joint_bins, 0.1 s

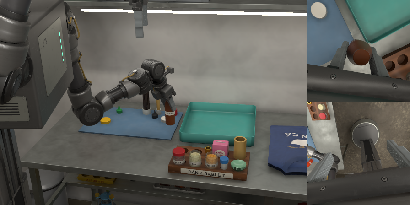R joints 157 -5 -119 99 -37 60 -154, 385 33 657, 0 0 -100, 0 -100 0, 110. L joints 4 8 32 106 15 -92 -5, 423 551 161, 28 25 -93, 66 -75 -1, 41. Torso joints 923. Base. Camera 531 -1203 1004, -9 90 -42, 100 8 -5

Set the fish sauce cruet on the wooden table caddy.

128 128 128 128 128 128 128 255 126 126 117 130 126 129 132 91 128 128 128 128
